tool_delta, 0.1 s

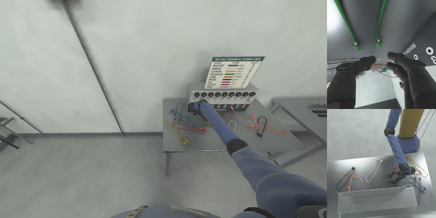R 465 820 764, 79 60 11, 6 -26 96, 28, tips 0 -26 177, 15 24 178, -15 24 178. Base. Camera 1748, 0 68 73, 100 0 0

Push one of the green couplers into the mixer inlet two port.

R500500500500500500499t500501500i500499500m500500500 B500500500
